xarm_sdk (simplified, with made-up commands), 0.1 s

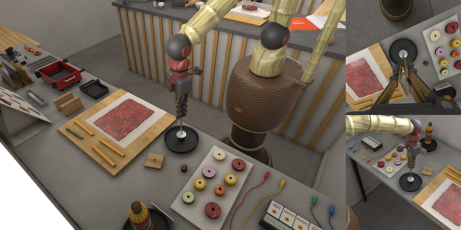R 626 -1 185, 0 0 -100, 12 99 0, 7. Base. Camera 1024 493 759, -43 -59 -68, -78 62 -4
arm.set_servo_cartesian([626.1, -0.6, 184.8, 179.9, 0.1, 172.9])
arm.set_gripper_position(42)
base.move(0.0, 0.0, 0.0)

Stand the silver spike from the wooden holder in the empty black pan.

arm.set_servo_cartesian([625.1, -3.0, 184.2, 180.0, 0.0, 142.9])
arm.set_gripper_position(2)
base.move(-0.1, 0.0, 0.0)
